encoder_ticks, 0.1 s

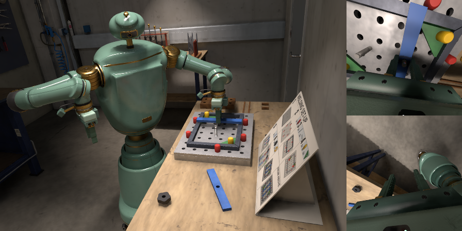R joints 88 84 -67 131 -126 122 96, 366 -359 172, 1 0 -100, -100 1 -1, 50. L joints 68 44 -56 110 120 -135 -37, 481 228 79, 0 0 -100, -61 79 0, 30. Torso joints 259. Base. Camera 1358 -591 674, -77 49 -42, 57 81 -10
3046,3003,1291,3542,609,3431,3143,50,2817,2551,1414,3294,3417,516,1631,30,259,0,0,2048

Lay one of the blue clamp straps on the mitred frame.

3046,3004,1291,3542,609,3430,3143,50,2811,2550,1415,3294,3408,520,1627,20,259,0,0,2048
